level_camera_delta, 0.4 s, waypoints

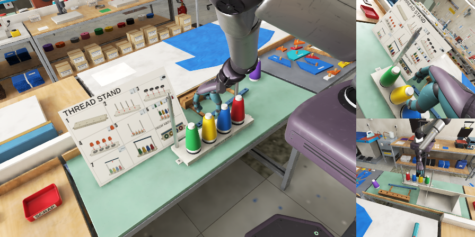R 49 524 654, 0 100 0, -86 0 51, 54, tips 15 12 124, 24 81 125, 6 81 126, -10 41 61, -22 40 55. Base. Camera 690, -7 64 76, 99 11 0

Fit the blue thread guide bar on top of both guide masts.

R510468523499465499500t500500500i500500500m500500500r500500502l500500503 B500500500
